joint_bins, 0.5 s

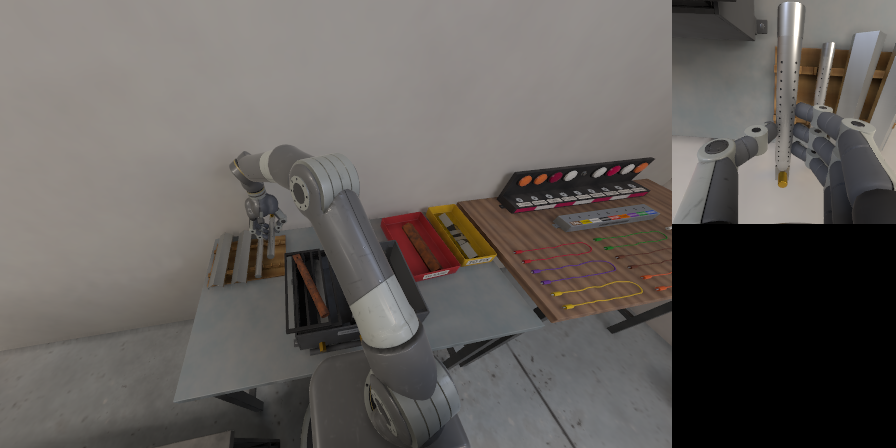R joints -19 45 13 72 -35 77 -77, 658 288 136, 1 -5 -100, 0 100 -5, 18, tips 0 -20 174, 30 21 177, 0 21 178, -30 21 177. Torso joints 742. Base. Camera 19 143 788, 68 -12 -72, -18 -98 0

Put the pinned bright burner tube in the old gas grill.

140 85 129 157 127 146 111 5 128 128 128 128 128 128 128 128 128 128 128 128 128 128 128 128
